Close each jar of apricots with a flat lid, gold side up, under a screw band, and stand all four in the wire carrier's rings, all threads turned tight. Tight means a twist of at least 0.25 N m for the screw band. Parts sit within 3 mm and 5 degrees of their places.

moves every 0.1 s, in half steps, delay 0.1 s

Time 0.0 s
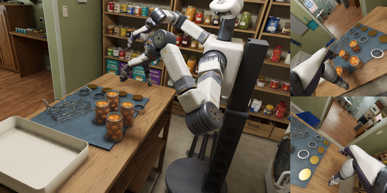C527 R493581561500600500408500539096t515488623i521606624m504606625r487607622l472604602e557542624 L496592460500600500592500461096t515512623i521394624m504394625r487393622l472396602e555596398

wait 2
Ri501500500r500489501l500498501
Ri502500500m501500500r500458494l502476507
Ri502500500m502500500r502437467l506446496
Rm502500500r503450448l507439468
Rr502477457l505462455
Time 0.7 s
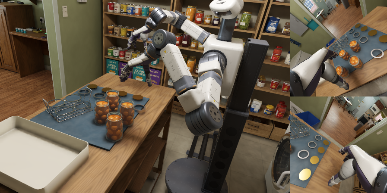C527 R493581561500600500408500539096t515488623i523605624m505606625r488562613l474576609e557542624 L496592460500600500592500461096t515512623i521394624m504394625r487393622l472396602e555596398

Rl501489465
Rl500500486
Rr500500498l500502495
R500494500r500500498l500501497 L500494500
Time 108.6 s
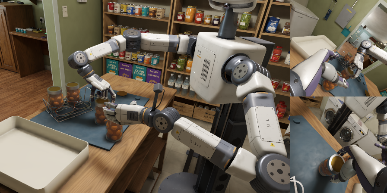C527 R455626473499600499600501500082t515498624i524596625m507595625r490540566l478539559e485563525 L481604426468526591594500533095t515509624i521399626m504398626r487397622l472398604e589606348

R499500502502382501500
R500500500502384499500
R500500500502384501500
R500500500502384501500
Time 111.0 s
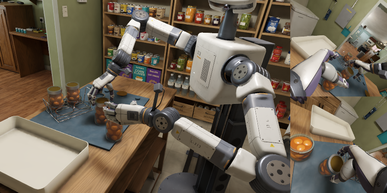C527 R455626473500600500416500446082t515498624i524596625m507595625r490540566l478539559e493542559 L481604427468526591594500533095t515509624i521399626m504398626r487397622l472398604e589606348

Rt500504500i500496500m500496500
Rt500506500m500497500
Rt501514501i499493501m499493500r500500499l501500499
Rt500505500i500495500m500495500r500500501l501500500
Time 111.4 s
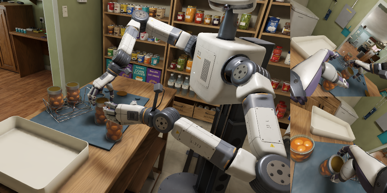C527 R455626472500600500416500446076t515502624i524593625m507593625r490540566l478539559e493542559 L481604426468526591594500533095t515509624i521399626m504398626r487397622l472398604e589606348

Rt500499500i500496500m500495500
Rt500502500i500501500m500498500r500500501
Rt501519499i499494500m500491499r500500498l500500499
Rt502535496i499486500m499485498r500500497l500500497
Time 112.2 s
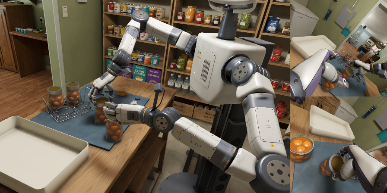C527 R455626472500600500412500453065t516508625i524588626m506588625r490540563l479539556e492543558 L482603427468526591594500533095t515509624i521399626m504398626r487397622l472398604e589606348

R501502498500608500500t502539491r500500497l500500498
R500502500502614501500t502536493i499483499m500481497l500500498e480506400
R500502500502618501500t502532494i499485499m500483497r500501497l500500498
R500502500502616501500t502527497i499488500m500485498l500501498
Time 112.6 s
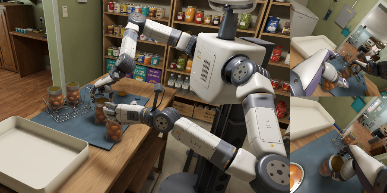C527 R455626472500600499403500524065t515508625i524587626m506588625r490540559l479540554e488544543 L481604426468526591594500533095t515509624i521399626m504398626r487397622l472398604e589606348

R500502500501614498500t502524497i498489499m499487498r500501498
R500502500501616498500t502522498i499490500r500501498l500501499
R502504501500616500500i499491500m499488499l500501499
R502502501500614500500t502525497i499489500m500487498r499501499
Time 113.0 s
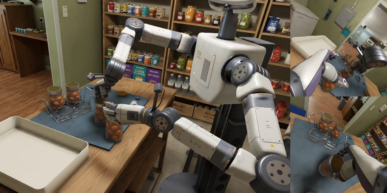C527 R455627472500600499453500588066t515507624i524588625m506588625r490541557l478541552e486550525 L481604426468526591594500533095t515509624i521399626m504398626r487397622l472398604e589606348

R502504501501614498500t502531495i499486499m500484497r499502499e504532451
R500504500501614498500t502535494i498483499m500482497e506522454
R501502498500614500500
R500504500499614502500t501534494i498484499
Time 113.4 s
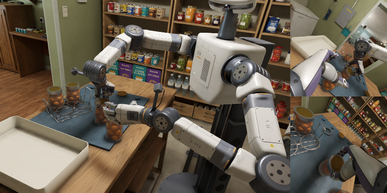C527 R455627472500600500532500595065t516507624i524587625m506588625r490543556l478542551e487557514 L481604427468526591594500533095t515509624i521399626m504398626r487397622l472398604e589606348

R498504501499616502500t501527497i499488500m500485498
R498504501500614500500m500486498
R498504501500614500500t501526497
R498504501500608500500
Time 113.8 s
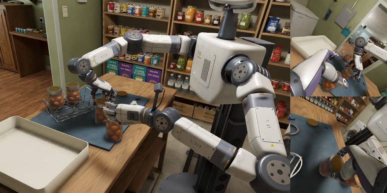C527 R456627472500600501592500540066t515507624i524588626m506588625r490543556l478542551e486564516 L482604426468526591594500533095t515509624i521399626m504398626r487397622l472398604e589606348

R498504499499596502500t501527497m500485498e491500583
R498502499498566501500t501529496i499486500m500484498
Rt504530496
R498504501500506500500t506532495i498486499m499482497
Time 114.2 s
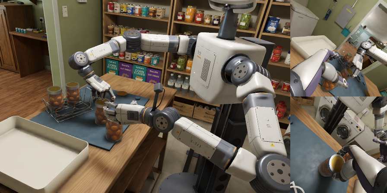C527 R456627472500600500597500474066t512508624i525587626m507588625r490543556l478542551e485565531 L482603427468526591594500533095t515509624i521399626m504398626r487397622l472398604e589606348

hold
Rt506532495
Rt504531495m499483497
R499502502
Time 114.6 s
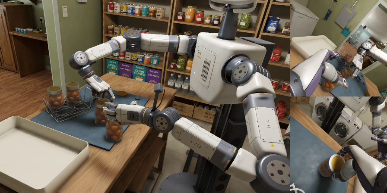C527 R455627472501600500596499473065t515508624i524587625m506588625r490543556l478542551e485565531 L482604426468526591594500533095t515509624i521399626m504398626r487397622l472398604e589606348

Rt503529496i499487500m500484498
R499490502t503528497m500485498
R499476502499496502500t503527497
R500476500499470502500
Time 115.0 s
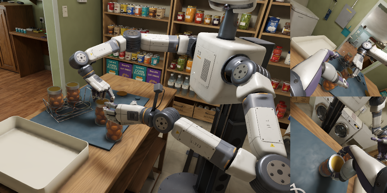C527 R455627472501600501596500474066t516508625i524588626m506588625r490543556l478542551e485564531 L481604426468526591594500533095t515509624i521399626m504398626r487397622l472398604e589606348

R501482498500440500500t501529496
R503488497500414500500t500531495i499486499m500484497
R501490496500402500500t501535494i499484499m500482497
R501492498500396500500i499483499
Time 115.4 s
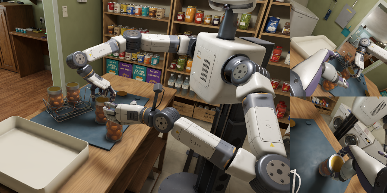C527 R455624472500600500596500528065t517507625i524587626m506588625r490543556l478542551e486563519 L481604426468526591594500533095t515509624i521399626m504398626r487397622l472398604e589606348

R502494501500396500500t501535494i499484499
R501492502502396501500t500533494i499485499m500483497e506468479
R502492501502398501500e504464493
R502494499500400500500t500531495i499486499m501484497e502460507
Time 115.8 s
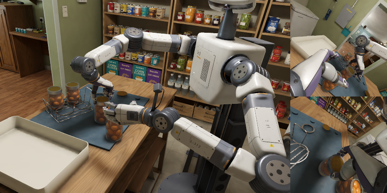C527 R455624472500600500559500581065t516507625i524587626m506588625r490543556l478542551e487559514 L481604427468526591594500533095t515509624i521399626m504398626r487397622l472398604e589606348

R500494500500398500500
R499494502500398500500t500529496i499487500m500485498
R502494501500398500500t501528496
R502494501500406500500
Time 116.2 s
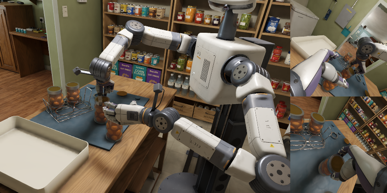C527 R455624472500600500489500599066t515508625i524588626m506588626r490543556l478542551e487551517 L481604426468526591594500533095t515509624i521399626m504398626r487397622l472398604e589606348

R502492501500418500500 L499500502
R498476501500444500500t501529496i498486499m500484497 L486500510
R491456503499472502500 L467498526500502500500
R476442511500480500500t501530495 L444498541500504500500
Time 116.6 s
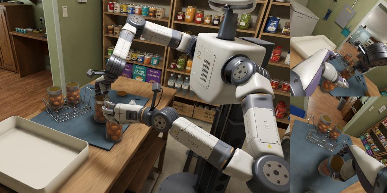C527 R454620473500600500441500581066t515508625i524587626m506588626r490543556l478542551e488543527 L478604429468526591594500533095t515509624i521399626m504398626r487397622l472398604e585609350

R463436518500474500500 L425498553500506500500
R453438523500466500500 L416498562500506500500
R453444525500464500500 L413496566499504502500
R453448525500464500500t501529496e513474548 L413496566499504502500
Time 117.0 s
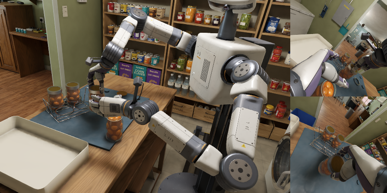C527 R447610476500600500427500568066t515508625i523588626m506588625r490543556l478542551e489538534 L464603439472526593596500529095t515509624i521399626m504398626r487397622l472398604e570614357

R453450523499464502500e513478546 L414496564500504500500e405496557
R453452523499464502500t500528496i499487499m500485497e511484547 L414498562500504500500e407486557
R453454523498464499500e511490545 L414498564500504500500e414484562
R453454523500464500500e511492541 L419502567500504500500
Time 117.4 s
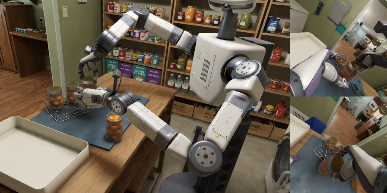C527 R437601481500600500412500547066t515508625i524588626m506588625r490543556l478542551e491534543 L446603453476526594597500525095t515509624i521399626m504398626r487397622l472398604e551614369

R455456524499466502500e509496538 L430504571500504500500
R465462519499472502500t501526497i499488500e507500531 L447508572
R475470513500478500500m500486498e506500523 L462512570
R488482505500488500500e505498512 L473518569
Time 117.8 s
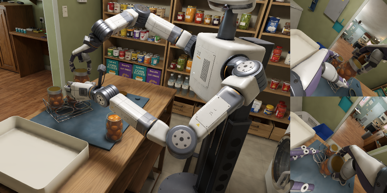C527 R428594486500600500403500526066t515507625i524588626m506588625r490543556l478542551e493534551 L432604468478526594597500522095t515509624i521399626m504398626r487397622l472398604e536611383

Rt501527497m500485498e503498505 L479518569
R502494501t501529496i499487499m500484497 L485516564500500500500
R502494501t502533494i499485499m500482496 L490514553
Rt502536493i499483499m500481496 L494508534
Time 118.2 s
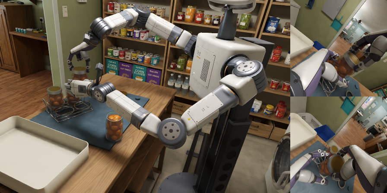C527 R426592486500600500403500522066t515507625i524587626m506588625r490543556l478542551e494534552 L427608482478526594597500522095t515509624i521399626m504398626r487397622l472398604e530612396

hold
Rt502535494i498484499
Rt502532495i498485499m500483497
Rt502530495i498486499m500484497
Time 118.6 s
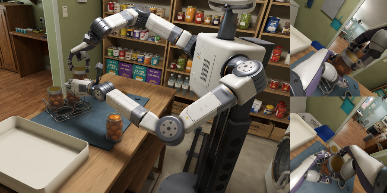C527 R426592486500600500403500522065t515508625i524587626m506588625r490543556l478542551e494534552 L427609485478526594597500523095t515509624i521399626m504398626r487397622l472398604e529613400

Rt502529496i499487500
Rt502528497i499488500m500485498
Rt501527497m500486498
R502494499t501527496
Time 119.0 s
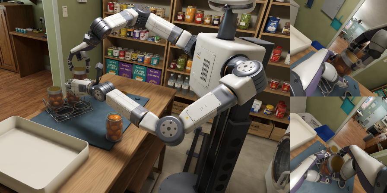C527 R426593486500600500403500522066t515507625i524587626m506588625r490543556l478542551e494534552 L427609485478526594597500523095t515509624i521399626m504398626r487397622l472398604e529613400

R504492499t501532495i498485499m500483497
Rt502537493i498482499m500480496
Rt502538492
hold
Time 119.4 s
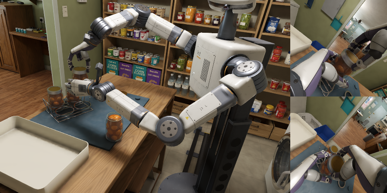C527 R427592486500600500403500522065t515508625i524587626m506588625r490543556l478542551e494534552 L427609485478526594597500523095t515509624i521399626m504398626r487397622l472398604e529613400

hold
Rt502535493i499483499 L502498501t500496501i500502500m500504500r500504500l500503501
Rt501532494i499484499m500482496 L503498503t500490501i500508500m500510500r500510500l500507504
Rt501529495i499486499m500483497 Lt500488500i500508499m500511499r500512500l500507503
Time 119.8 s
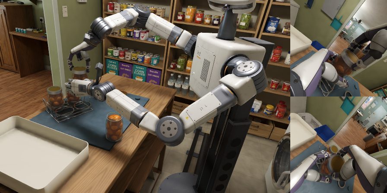C527 R427592486500600500403500522065t515508625i524588626m506588625r490543556l478542551e494534552 L427609485478526594597500523091t515507625i521402627m504400626r487400622l473401605e529613400

Rt501527496i498487499m500485497 L502500501t500491499i500506498m500511499r500512500l500507503
Rt501525497i498489500m500486498 Lt500492499i500507499m500505500r500505500l500508503
Rt501524498i499490500m500487498 Lt500502500i500505500m500500501r500499500l500506502
Rt501523498m500488498 Lt500498500i500501500m500501500r501500500l500505501
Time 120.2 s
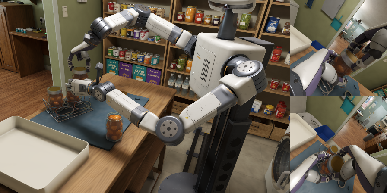C527 R427592486500600500403500522066t515507625i524588626m506588625r490543556l478542551e494534552 L427609485478526594597500523071t516497624i521411625m504410625r487410622l472410609e529613400

Lt500482500i500507500m500505499r501502500
R502494501499498502500t501531495i498487499m500484497 Lt501465497i499515500m500510499r500504500
R502494499499502502500t502538493i498483499m500480496 Lt502456492i499521499m500512499r500506500
R502494499500522500500t502540492i498481499m500479496 Lt503459493
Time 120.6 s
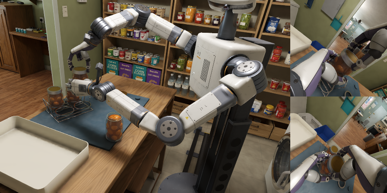C527 R427592486500600500402500522066t515507625i524587626m506588625r490543556l478542551e494534553 L427609485478526594597500523068t515495625i521412625m504410625r487409622l473414609e529613400

R502494499500542500500t502539492 Lt503460492i499521498m500513498l500501500
R502494499500534500500i498482499
Rt509537493i498484498m499479495 Lt503462493i499520498
Rt512534494i497485499m498480496 Lt503464494i500518499m501512499l500502500
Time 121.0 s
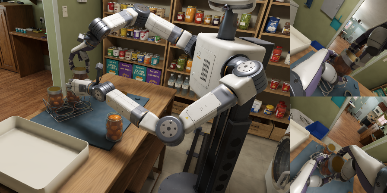C527 R427592485500600499409500541065t508508624i525586626m508589626r490543556l478542551e493533548 L427609485479525594598500522068t515494624i521412625m504411625r487409622l473414609e529613400

Rt513531495i497487499m498482496 Lt503468496i500516499m501510499r500505500
Rt513527497i497489499m498485497 Lt502477499i500511500m500507500r500504500l500501500
Rt512525497i497490499 Lt500492500i499504500m500503500r500501500l500500501
R501494498502504501500t512523498i497491500m498486498 Lt500501500i499499500m499499500r500499500
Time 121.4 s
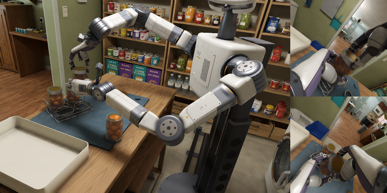C527 R427592486500600499408500540066t512507624i525587626m508589625r490543556l478542551e493533548 L427609485479526594598500521069t515496624i522412626m504410626r488409622l473414609e529612399

Lt500503500i499497500m500497500r500497500l500496500
Lt501504500i500495500m500495500r500495500l500495499
R501494502499504502500t501528496i498488499m500487497 Lt501509500i500491500m500491500r500491500l500489496
Rt498534494i498484499m500484496 Lt500506500i500491499m500491499
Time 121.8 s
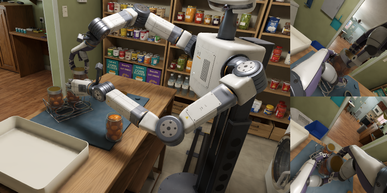C527 R427592486500600500409500542066t522507625i523588626m506587626r490543556l478542551e493533547 L427609485479526594598500522078t515500624i521407626m504406626r487404622l473409609e529613400

Rt497536494i499483499 Lt500503500i500495500m500496500r500498500
Rt497535494 L503496497t500504500i500495500m500497500r500498500l499495497
L506492479i500497500r500498500
R502494499500498500500 L511486455i500499500
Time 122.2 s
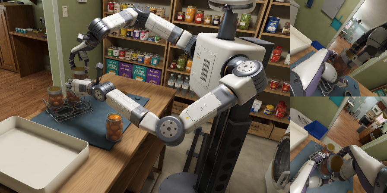C527 R427592486500600500410500543065t519507625i523587626m505587625r490543556l478542551e493533547 L427608485478526594597500522094t515507624i521398625m504398626r487399622l472401605e529613400

R501494502500492500500t498532495i499485499m501484497 L520480429
R500494508500484500500 L529476413
R497494516500476500500t498531495i499486499m501485497 L540478403
R499494518500470500500t499530495i499487499 L551484407e550490411
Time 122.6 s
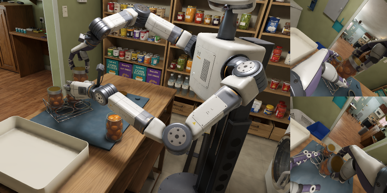C527 R426592487500600500406500535065t517507625i523587626m506587625r490543556l478542551e493533549 L431605469478526594597500523096t515509624i521398625m504398626r487397622l473401605e533612389

R497494524500466500500t500529496 L563490410
R497494524500464500500t500528496m500485497 L572494413
R496494522499466502500i499488500 L576498416
R498494520499468502500e513506540 L577500419
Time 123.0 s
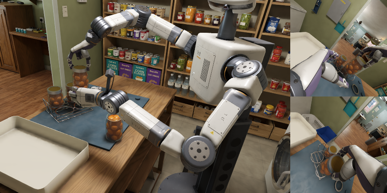C527 R425592492500600500401500512066t515507625i524587625m506588625r490543556l478542551e495535558 L444603450478526594597500523096t515509624i521398625m504398626r487397622l473401605e546611371

R497494518500474500500t500527497m500486498e512504531 L579500420
R498494512500480500500e509504524 L579500420
R500494506t501529496i499487499m500485497e505502512 L577500419
R502494501500496500500t502533495i499485499m500483497e503500505 L577500419
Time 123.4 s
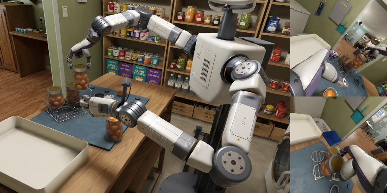C527 R424592495500600500400500494066t515507625i524587626m506588625r490543556l478542551e497537565 L460603434478526594597500523096t515509624i521398625m504398626r487397622l473401605e564608356

Rt502536493i499483499m500481496e502498501 L577500419
L577500419
Ri498484499 L577500419
Rt502535494 L576500421
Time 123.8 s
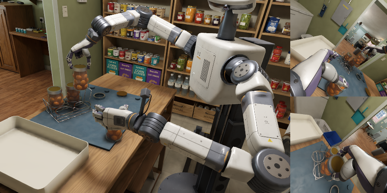C527 R424592495500600500400500493065t515508625i524587626m506588625r490543556l478542551e497537565 L478603414478526594597500523096t515509624i521398625m504398626r487397622l473401605e589598344

Rt502532495i498485500m500483497 L576500421
Rt502530495i499486499m500484497 L571500425
R502494501t502529496i499487499 L559500438
Rt502528496m500485497 L543500457
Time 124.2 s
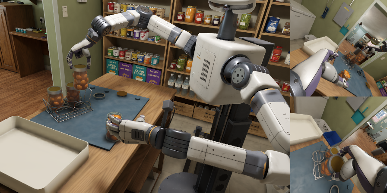C527 R424592495500600500400500494065t515507625i524587626m506588625r490543556l478542551e497537565 L491604400478526594597500523096t515509624i521398625m504398626r487397622l473401605e604594342

L524500476
Rt501527497i499488500 L509500490
Rt501526497m500486498
hold
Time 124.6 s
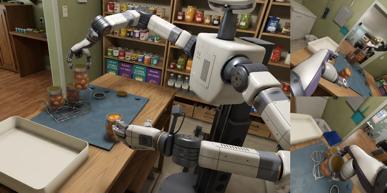C527 R424592495500600500400500494066t516507625i524587626m506588625r490543556l478542551e497537565 L495603396478526594597500523096t515509624i521398625m504398626r487397622l473401605e611592342

R502498499t501532495i498485499m500483497
R502516499t502536493i498484499m500481496
R502540499502500501500t502537493i498483499
R501568498
R501584498502500501500t501535494
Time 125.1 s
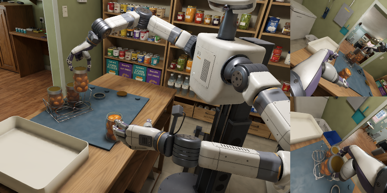C527 R424597495500600501400500494065t516508625i524587626m506588625r490543556l478542551e496539565 L495603396478526594597500523096t515509624i521398625m504398626r487397622l473401605e611592342

R502582501t501533494i499485499m500482496
R502566501502500501500t501531495i499486499m500483497
R502554499t501527496i499488499m500485497
R502548499t501526497i498489500m500486498e492516491
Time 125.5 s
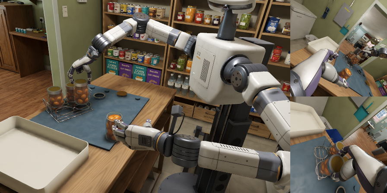C527 R424614495500600502400500494065t515507625i524587626m506588625r490543556l478542551e494546564 L495604396478526594597500523096t515509624i521398625m504398626r487397622l473401605e611592342

R502538499
R502532501t501526497
R502524501
R502520501t500522498i499490500m500488498
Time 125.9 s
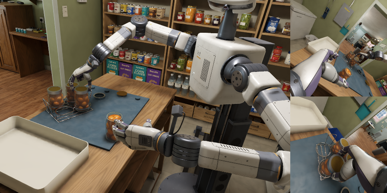C527 R424625495500600502400500494066t516507625i523588626m506588625r490543556l478542551e492550563 L495604396478526594597500523096t515509624i521398625m504398626r487397622l473401605e611592342

R502510501t500507500i500497500m500496500
Rt500499500i500501500m500501500
Rt500497500i500503500m500503500
R500504500t500495500i500505500m500505500
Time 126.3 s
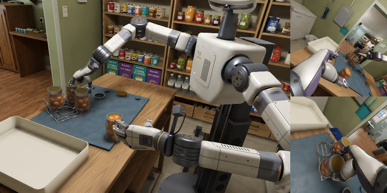C527 R424626495499600502400499493068t515506625i524589626m506589625r490543556l478542551e492551562 L495603396478526594597500523096t515509624i521398625m504398626r487397622l473401605e611592342

Rt500491500i500508500m500507500r500498504l500498504
Rt500494500i500505500m500504500l500499503
Rt500498500i500500499m500501500r500498507l501498506
Ri500498500m500499500r500500504l501500503
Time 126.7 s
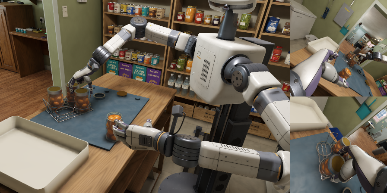C527 R424627495500600502400500494083t515498625i524596626m506596625r490541559l478540554e492551562 L495604396478526594597500523096t515509624i521398625m504398626r487397622l473401605e611592342

Rr500500504l500500503
Rm500499500l500500502
Rr500500502
Rr500500502
Rl501500501
